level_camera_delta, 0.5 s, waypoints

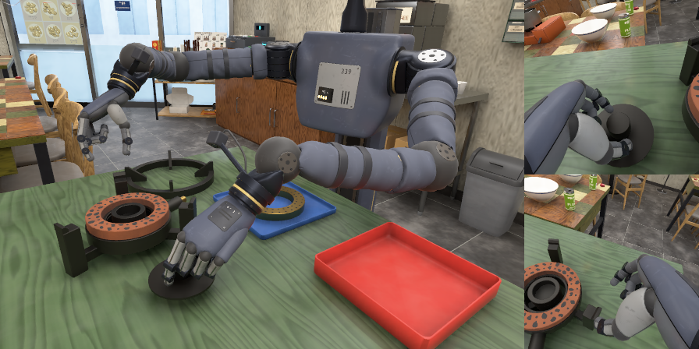R -312 253 685, 23 91 -35, -84 0 -54, 35, tips 15 12 124, 15 81 125, 6 44 74, -10 41 66, -22 39 59. L -112 352 443, -42 90 13, 48 10 87, 32, tips 21 -14 124, 15 -78 125, 6 -44 68, -10 -42 58, -22 -40 53. Camera 1194, 1 40 92, 100 -2 0

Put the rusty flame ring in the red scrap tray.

R508508481503494504499t500500500i500500500m500500500r500499500l501499501 L486462512500500500501t493500500i500498500m500500506r500502507l501501507
